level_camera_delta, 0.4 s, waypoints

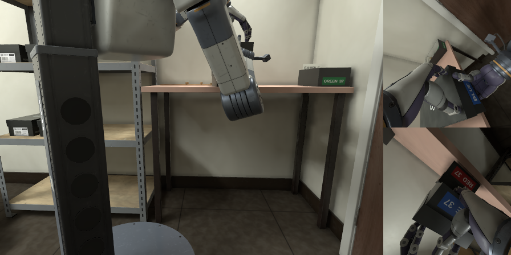R 209 -131 1075, 1 -66 75, 2 75 66, 96, tips 15 -36 107, 21 128 109, 3 128 109, -13 131 104, -31 126 81. L 200 -183 1053, 1 94 34, -100 2 -4, 96, tips 17 10 123, 21 -96 127, 4 -106 125, -13 -107 122, -28 -104 102. Base. Camera 854, 0 21 98, 100 0 0

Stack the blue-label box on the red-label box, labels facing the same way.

R500515500501500500500t500500500i501493504m501493503r500500500l500499501 L498502500500500500499t499501500i501497499 B500500500
